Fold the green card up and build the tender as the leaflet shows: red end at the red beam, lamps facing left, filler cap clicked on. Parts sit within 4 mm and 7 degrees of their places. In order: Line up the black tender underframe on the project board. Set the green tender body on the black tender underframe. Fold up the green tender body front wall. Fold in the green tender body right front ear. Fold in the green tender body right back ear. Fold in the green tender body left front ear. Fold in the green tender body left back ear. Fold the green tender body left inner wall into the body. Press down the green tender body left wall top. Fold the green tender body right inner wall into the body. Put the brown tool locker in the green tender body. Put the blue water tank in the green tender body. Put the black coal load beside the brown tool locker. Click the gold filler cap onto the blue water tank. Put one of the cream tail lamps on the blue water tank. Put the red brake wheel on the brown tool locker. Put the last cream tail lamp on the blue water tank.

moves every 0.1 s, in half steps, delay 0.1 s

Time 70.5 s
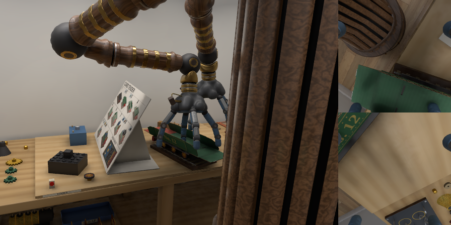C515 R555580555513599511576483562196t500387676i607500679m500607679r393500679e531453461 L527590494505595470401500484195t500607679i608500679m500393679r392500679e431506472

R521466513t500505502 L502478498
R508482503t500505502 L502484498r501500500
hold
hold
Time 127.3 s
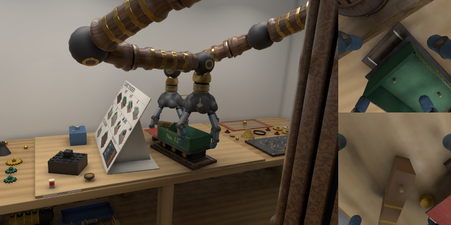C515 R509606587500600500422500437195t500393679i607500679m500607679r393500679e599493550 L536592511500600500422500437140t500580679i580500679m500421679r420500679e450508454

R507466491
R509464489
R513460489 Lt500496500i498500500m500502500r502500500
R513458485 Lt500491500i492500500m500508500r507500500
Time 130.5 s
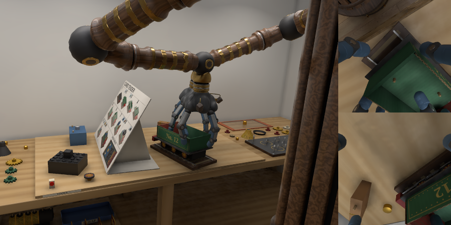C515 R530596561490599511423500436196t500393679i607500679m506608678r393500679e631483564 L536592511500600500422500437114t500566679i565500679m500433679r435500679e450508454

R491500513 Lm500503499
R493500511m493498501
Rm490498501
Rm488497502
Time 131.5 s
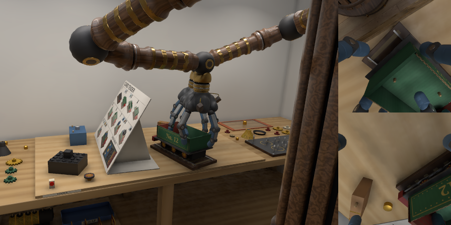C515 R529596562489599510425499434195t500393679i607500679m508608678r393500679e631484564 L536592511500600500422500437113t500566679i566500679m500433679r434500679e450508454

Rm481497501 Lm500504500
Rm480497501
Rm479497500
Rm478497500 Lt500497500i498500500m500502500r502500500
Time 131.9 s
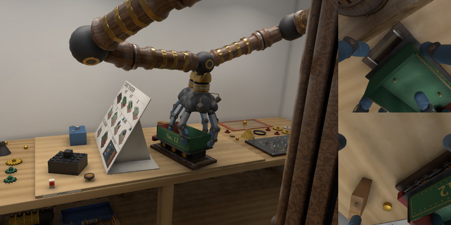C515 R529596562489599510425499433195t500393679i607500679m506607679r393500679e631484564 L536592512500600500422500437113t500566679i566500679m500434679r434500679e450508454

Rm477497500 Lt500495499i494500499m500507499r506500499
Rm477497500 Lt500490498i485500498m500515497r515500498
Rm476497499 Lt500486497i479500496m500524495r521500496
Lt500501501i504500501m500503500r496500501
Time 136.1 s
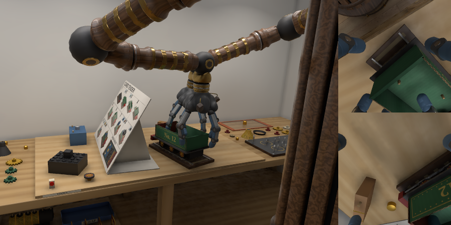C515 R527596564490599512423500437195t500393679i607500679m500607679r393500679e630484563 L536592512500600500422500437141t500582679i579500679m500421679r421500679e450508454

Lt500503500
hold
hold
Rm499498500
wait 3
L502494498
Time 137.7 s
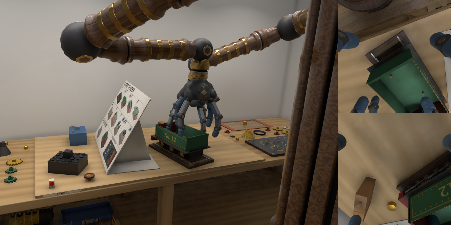C515 R528596564490599512423500437195t500393679i607500679m500607679r393500679e630484563 L531579505500600500443500418150t500585679i584500679m500416679r416500679e446507447

L475494488498464500500
Rm498499500 L473496494500466500500
L470496500500466502500e494506474
Rm498500500 L468498504500466502500e494506478
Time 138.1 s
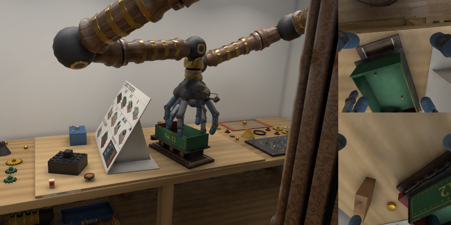C515 R527596564490599512423500437195t500393679i607500679m500607679r393500679e630484563 L525579505500600500464500407150t500585679i584500679m500416679r416500679e444510439

L468498506500466500500e498510476
L467498508500464500500e500512478
L467498512500466502500
L465500517500468502500
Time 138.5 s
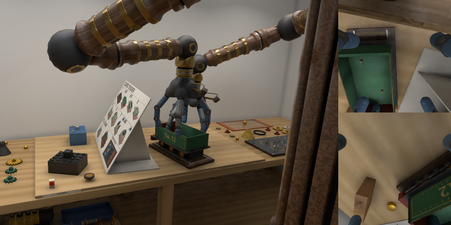C515 R527596564490599512423500437195t500393679i607500679m500607679r393500679e630484564 L516579507500600500493500400150t500585679i584500679m500416679r416500679e444512433

L465498521500468500500
L464498529500472500500
L463500541500480500500
L463502549500486502500
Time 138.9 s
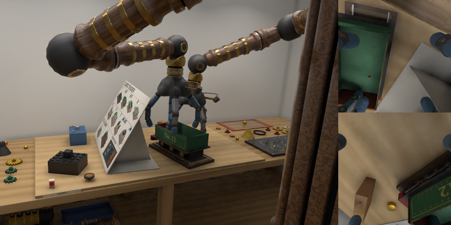C515 R527596564490599512423500437195t500393679i607500679m500607679r393500679e630484564 L509579514501600500511500401150t500585679i584500679m500416679r416500679e444514432

L471510548500492502500e504492526
L481518539e506496524
L489528521e507506510
L500534504e506512500
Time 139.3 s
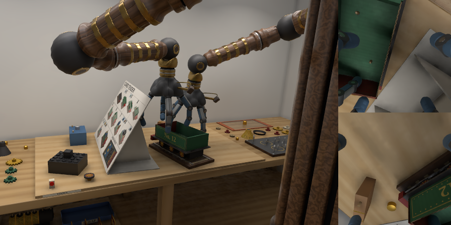C515 R527596564490599512423500437195t500393679i607500679m500607679r393500679e630484563 L503584522500600499515499401150t500585679i584500679m500416679r416500679e446513436

R502500500 L504528496
L504522494
R502502500 L502518496
R502504500 L502518496
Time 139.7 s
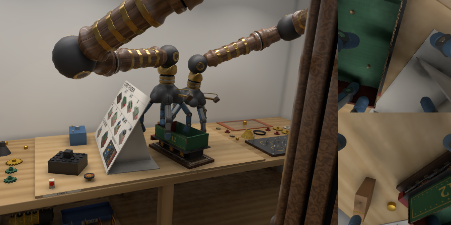C515 R527596564490599512423500437195t500393679i607500679m500607679r393500679e630484563 L504589521500600500514500401149t500585679i584500679m500417679r416500679e447516435

Lm500498500
Lm499498500
hold
Lm499497500
R504500496 L502496500
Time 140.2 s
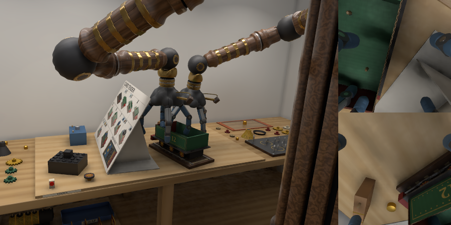C515 R527596564490599512423500437195t500393679i607500679m500607679r393500679e630484563 L504590521500600500514500401149t500585679i584500679m501417679r416500679e447516434

R509498489500504500500e496498500 L502486502
R513498485 L502474504m498496499
Rm501500500 L502470504
R506498496 L502474502
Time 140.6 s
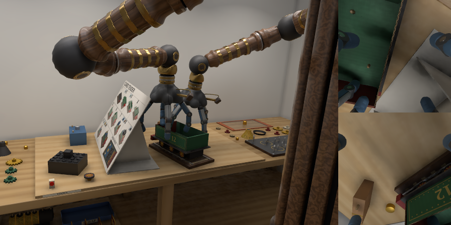C515 R529596562490599512422500438195t500393679i607500679m499607679r393500679e631484564 L504585522500600500514500401152t500585679i584500679m499414679r416500679e446515435

L502486500m500499500
Lm501502500
hold
hold
R509494489
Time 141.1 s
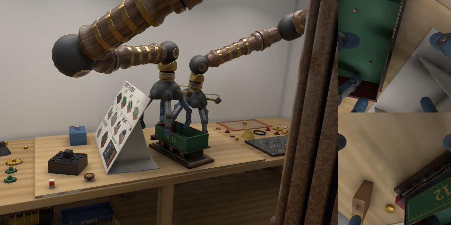C515 R529596562490599512422500438195t500393679i607500679m500607679r393500679e631484564 L504584522500600500514500401151t500585679i584500679m500415678r416500679e446514435

R515490483
R513492487
hold
hold
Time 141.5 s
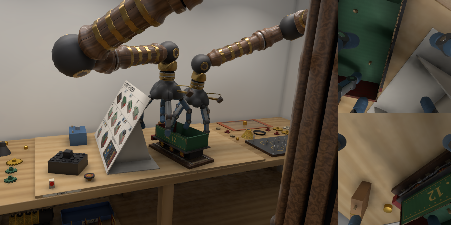C515 R531595560490599512422500438195t500393679i607500679m500607679r393500679e633483564 L504584522500600500514500401150t500585679i584500679m500415678r416500679e446514435

L502498500
R502494500
R502476498
R504454498
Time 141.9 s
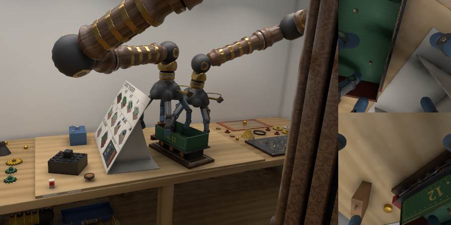C515 R531592560490599512422500438195t500393679i607500679m500607679r393500679e633482564 L504584522500600500514500401150t500585679i584500679m500415678r416500679e446514436

R512442497e511464509
R524438496498500498500e521458511
R550446494496500496500e539466509
R578460490494500494500e563470510 L502496500
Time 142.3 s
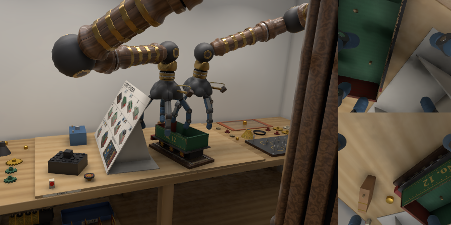C515 R538580559492599511421500438195t500393679i607500679m500607679r393500679e639474567 L503584522500600500514500401150t500585679i584500679m500415678r416500679e446514436

R595468487491500493500e573476507 L504480502
R603470487489500493500e578478502 L505466508500498500500t500497500i496500500m500504500r504500500
R601472487489500493500e580474500 L504472522500496500500t500492500i491500500m500510500r509500500
R597476487491500493500e572476497 L503488536500496500500t500488500i487500500m500513500r513500500
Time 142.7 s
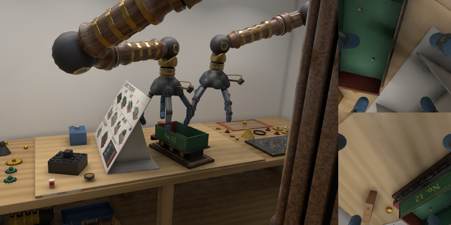C515 R560573556497600504422500438195t500393679i607500679m500607679r393500679e657467567 L504579526500600500516500401139t500580679i579500678m500421678r421500679e446512438

R579480488491500493500e560478496 L503500544500494500500i487500501m500513501r513500501
R560482494494500494500 L501502548500494500500t500494500i487500501m500513501r513500501
R532492496496500496500 L503504548500494500500t500496500i488500500m500512500r512500500
R510498497 L503502548502494500500t500495500i488500500m500512500r512500500e515492545
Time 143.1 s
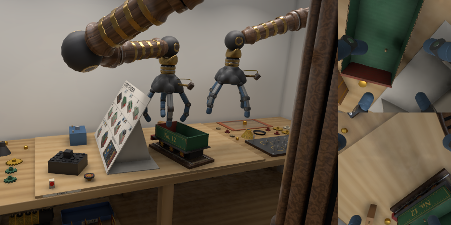C515 R571571555499600501422500438195t500393679i607500679m500607679r393500679e668463566 L504580537500600499521499402115t500571679i564500679m500436679r436500679e449512447

L503502546502494500500t500490500i488500500m500512500r512500500
R500498498500500498500 L501500548502494502500t500488500i488500500m500512500r512500500
L501502548502494502500t500488500i488500500m500512500r513500500
R502498498 L503502548502494500500t500488500i487500500m500512500r513500500
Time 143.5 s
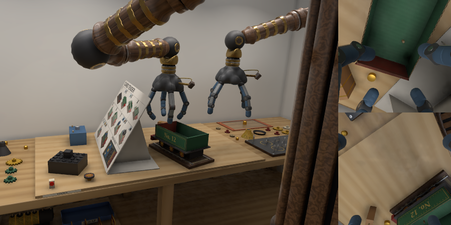C515 R571571554500600500422500438195t500393679i607500679m500607679r393500679e667463566 L505580546500600499525499403091t500559679i551500679m500448679r449500679e453510456

L503502548502496500500t500488500i494500500m500505500r506500500
L503502546502496500500t500487500i494500500m500506500r505500500
L501502546502494502500t500498499i496500499m500504499r504500499e521488543
L501502546502494502500t500497498i490500497m500511497r510500497
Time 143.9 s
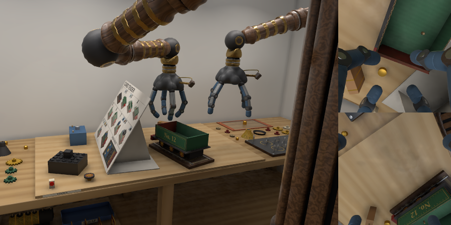C515 R571571554500600500422500438195t500393679i607500679m500607679r393500679e667463566 L505581559500600499529499404070t500547679i542500679m500457679r458500679e457509465

L501502548502494500500t500496500i499500500m500502500r501500500
L503502548502494500500t500495500i496500499m500503499r504500499
L503502546502494500500t500493499i493500498m500506498r507500498
L503502546502494500500t500499501i503500501m500497501r497500501
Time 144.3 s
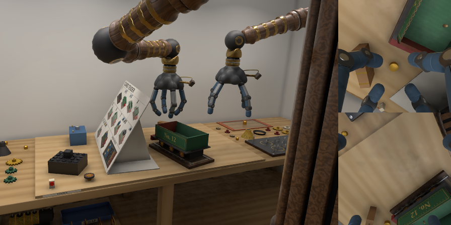C515 R571571555500600500422500438195t500393679i607500679m500607679r393500679e667463566 L506582570501600499534499406057t500540678i535500677m500464677r465500677e463507473

L503502548502494500500t500500501
L503502548502494502500t500502501e533482546
L501500546502494502500m500498501
L501502546
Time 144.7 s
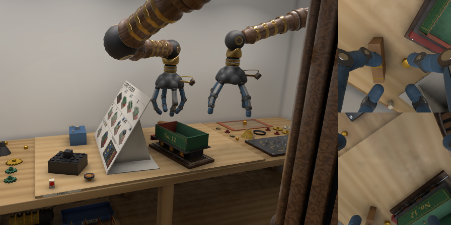C515 R571571555500600500422500438195t500393679i607500679m500607679r393500679e667463566 L506583580500600499537499407064t500542679i541500679m500458679r459500679e469504482

L501506542502496500500
L501510538502494500500
L502522522
L502530506
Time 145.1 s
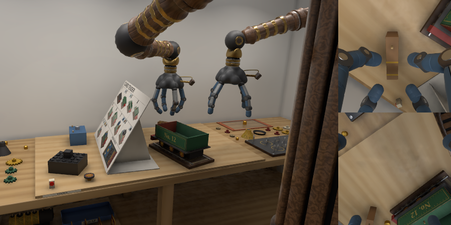C515 R571571555500600500422500438195t500393679i607500679m500607679r393500679e667463566 L507586588500600499540499408064t500542679i542500679m500458679r458500679e477504488

L500522498
hold
hold
hold
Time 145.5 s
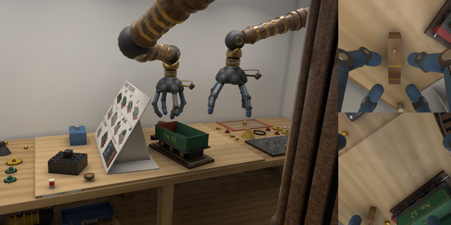C515 R571571554500600500422500438195t500393679i607500679m500607679r393500679e667463566 L507589588500600500540500408064t500542679i542500679m500458679r458500679e477505488

L500498498
hold
L500506498
L500520496
L502532496e517506511
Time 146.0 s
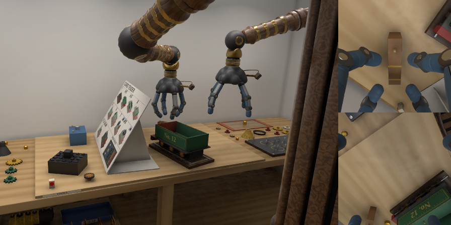C515 R571571555500600500422500438195t500393679i607500679m500607679r393500679e667463566 L507593588500600500540500408064t500542679i542500679m500458679r458500679e478506488

L500538496500500502500
L500534496
L500528496500500500500
L500516496
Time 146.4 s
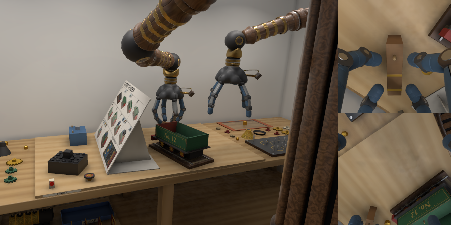C515 R571571555500600500422500438195t500393679i607500679m500607679r393500679e667463566 L507599588500600500540500408064t500542679i542500679m500458679r458500679e481508488

L500506498
hold
hold
Lt500495500i495500500m500506500r505500500
hold
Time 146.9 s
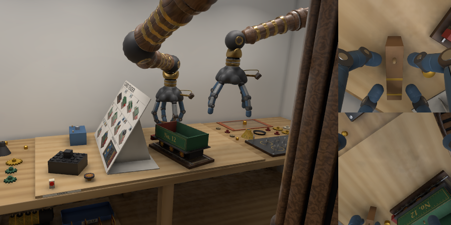C515 R571571555500600500422500438195t500393679i607500679m500607679r393500679e667463566 L507600588500600500540500408064t500542679i542500679m500458679r458500679e481508488

Lt500495500i495500500m500506500r506500500
Lt500495500i495500500m500506500r506500500
Lt500495500i495500500m500506500r505500500
Lt500495500i495500500m500506500r506500500
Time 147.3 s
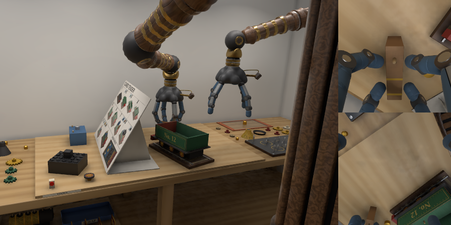C515 R571571555500600500422500438195t500393679i607500679m500607679r393500679e667463566 L507600588500600500540500408049t500535679i535500679m500466679r465500679e481508488

Lt500495500i494500500m500506500r506500500
Lt500495500i494500500m500501500r506500500
L500498496t500499500i499500499m500503499r502500499
Lt500496498i494500497m500508496r507500496
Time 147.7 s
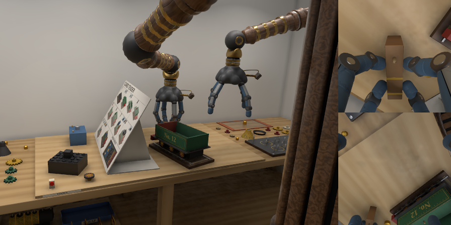C515 R571571554500600500422500438195t500393679i607500679m500607679r393500679e667463566 L507600588500600500540500408042t500530680i531499680m500469680r469500680e481508488

Lt500493496i488501494m500515493r513500494
Lt500490495i484501493m499517492r516499493
Li486501493
Li487501494r513497494
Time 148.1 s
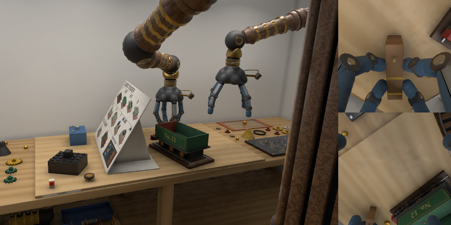C515 R571571555500600500422500438195t500393679i607500679m500607679r393500679e667463566 L507600588500600500540500408037t500529678i529499678m501472678r472502678e481509488

Li487502494m498514494
hold
Lm497514494
hold
hold
L498496496i488503495r513496494
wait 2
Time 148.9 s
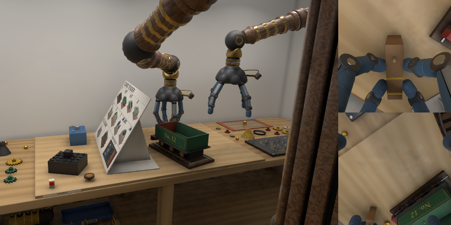C515 R571571555500600500422500438195t500393679i607500679m500607679r393500679e667463566 L506600588500600500540500408038t500529678i529499678m501472679r472501678e481508488

hold
L500476496500498500500i488504494m496514493r513495494
L501456492500496500500
L500446478500486500500
L501448464500476500500e469492480
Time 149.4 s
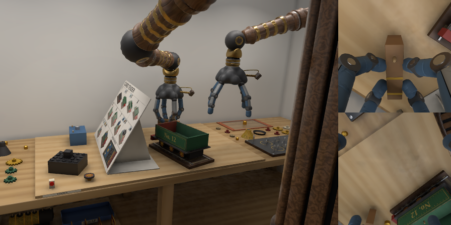C515 R571571555500600500422500438195t500393679i607500679m500607679r393500679e667463566 L507593586499600500545500410037t500529678i529499678m501472678r472501678e477507486

L501448456500468500500e466494476
L503450454498466498500
L503452454498466498500i488505495m495514494r513494494
L505454452498464500500
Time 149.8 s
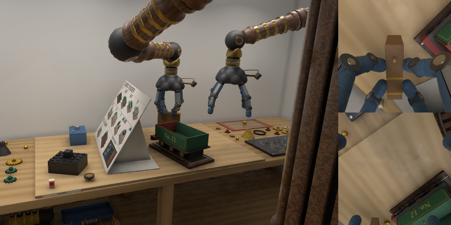C515 R571571554500600500422500438195t500393679i607500679m500607679r393500679e668463566 L507583578500600500563500422037t500529678i529499678m501472678r472501678e469507479

L505454452498464500500
L503452452498464500500e480502477
L503452452498466498500e480500477
L503456452498466498500e484506477
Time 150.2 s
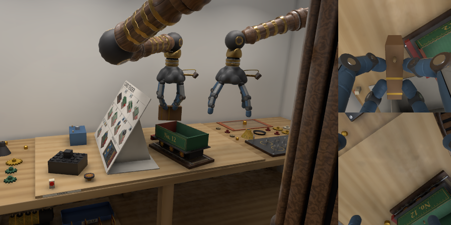C515 R571571554500600500422500438195t500393679i607500679m500607679r393500679e667463566 L507573568499600500581501442038t500529678i529499678m501472679r472501678e463509472

L502460450498464500500e486510477
L504464450498464500500e478496477
L504474444498466500500e472486474
L502488440498466500500t500491495i488506494m494514493r513494494e470484470
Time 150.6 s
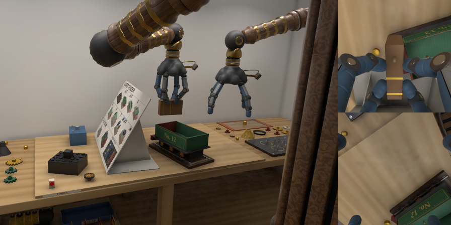C515 R571571554500600500422500438195t500393679i607500679m500607679r393500679e667463566 L508564557500600500594501466038t500529678i529499678m501472679r472501678e458509465

L502500440498468498500e470486468
L502508446498472498500e480500469
L500522466498484500500
L501530486498494500500
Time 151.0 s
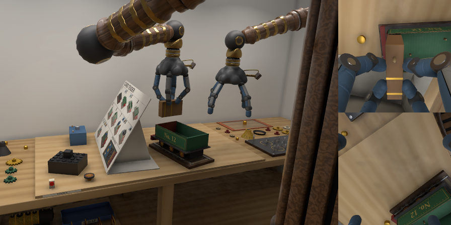C515 R571571554500600500422500438195t500393679i607500679m500607679r393500679e667463566 L508565545500600500599500487038t500529678i529500678m501472678r472501678e453509458

L502522496
hold
Li488507495m493514494r513493494
hold
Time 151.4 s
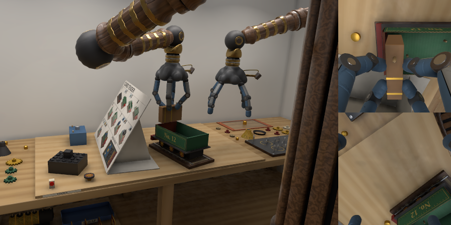C515 R571571554500600500422500438195t500393679i607500679m500607679r393500679e667463566 L508569545500600499599500489038t500529678i529500678m501472679r472501678e454511457

L500500498
L500514498
L500532498502500502500
L500546498e508516495
L502550498i488507494m492514493e508516497
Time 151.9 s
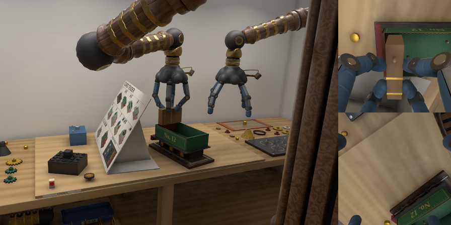C515 R571571554500600500422500438195t500393679i607500679m500607679r393500679e667463566 L508574545499600500599501489037t500530678i529500678m501473678r472501678e454513456

L500548500e510518497
L498538502e510514497
L498524500
L500516498t501491496m491513493r512491494
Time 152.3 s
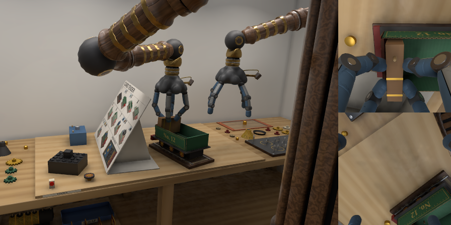C515 R571571555500600500422500438195t500393679i607500679m500607679r393500679e667463566 L507584545499600500599501489037t500529678i529500678m502473678r472501678e456516455

L500510498
hold
hold
L502484498
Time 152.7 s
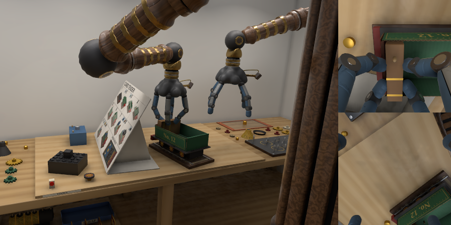C515 R571571554500600500422500438195t500393679i607500679m500607679r393500679e667463566 L507585545499600500599501489037t500529678i529500678m501473678r472501678e456517455

L502470498
L500462498
L500458498e493480513
L502458498e493478515
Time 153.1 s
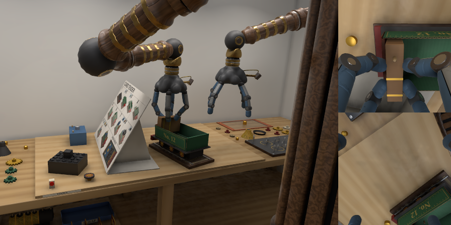C515 R571571554500600500422500438195t500393679i607500679m500607679r393500679e667463566 L507578545499600500599501489037t500529678i529500678m501473678r472501678e455514455

L502460498e495482512
L502462498e497484512
L500464500
L500478498
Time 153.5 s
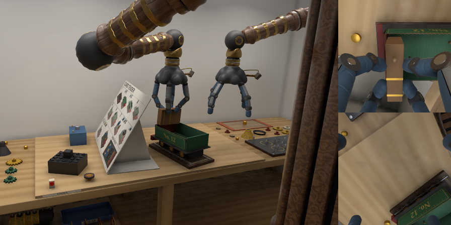C515 R571571554500600500422500438195t500393679i607500679m500607679r393500679e667463566 L507570546499600500599501489037t500529678i529500678m501473678r472501678e454511457

hold
hold
hold
hold
L502510496504498494500
